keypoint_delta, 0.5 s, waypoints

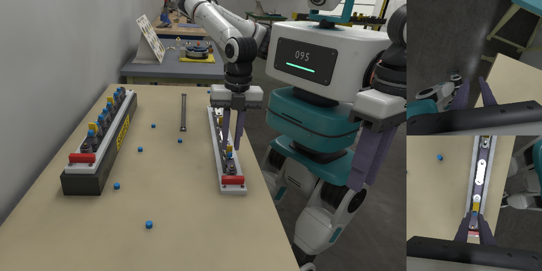R 97 390 700, 0 100 0, 100 0 5, 22. L 298 292 418, 0 100 0, -84 0 -54, 29. Base. Camera 479, 2 46 89, 100 -5 0

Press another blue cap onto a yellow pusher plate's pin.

R410490528491500503509500505 L501499500500501499500500500 B500500500
